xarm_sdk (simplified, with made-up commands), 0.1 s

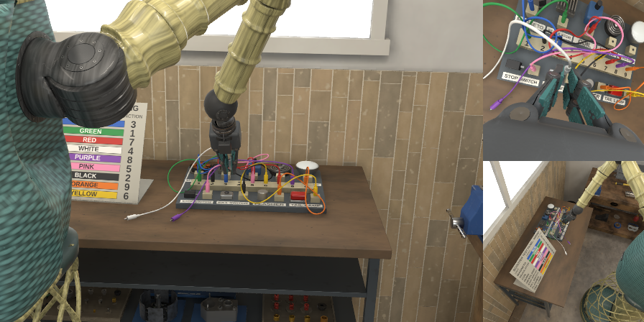R 734 -330 135, 48 -1 -88, 11 -99 8, 11. Base. Camera -933 -657 775, 92 16 -35, 18 -98 2
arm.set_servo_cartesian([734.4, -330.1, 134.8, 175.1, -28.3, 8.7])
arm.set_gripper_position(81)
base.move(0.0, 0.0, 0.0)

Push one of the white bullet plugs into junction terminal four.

arm.set_servo_cartesian([754.4, -336.1, 108.6, 179.8, -28.2, 7.3])
arm.set_gripper_position(0)
